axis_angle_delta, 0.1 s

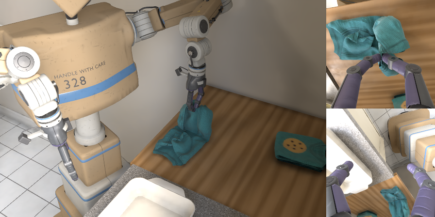R 330 -217 1085, 4 14 -99, -96 28 0, 106, tips 0 -62 146, 0 61 146. L 323 277 1031, 0 0 -100, -22 98 0, 0, tips 0 10 145, 0 -5 147. Base. Camera 988 -436 1720, -62 53 -58, 65 76 0

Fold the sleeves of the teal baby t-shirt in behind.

right position: 0.0 -0.1 0.0; gripper: 10.6; thumb: 0.0 0.0 0.0; index: 0.0 0.1 0.0
left position: -0.6 1.3 0.0; rotation: 0.01 0.04 1.00 1.5; gripper: 0.0; thumb: 0.0 -3.2 -2.1; index: 0.0 4.4 -3.8
base: -0.1 -0.5 -1.3
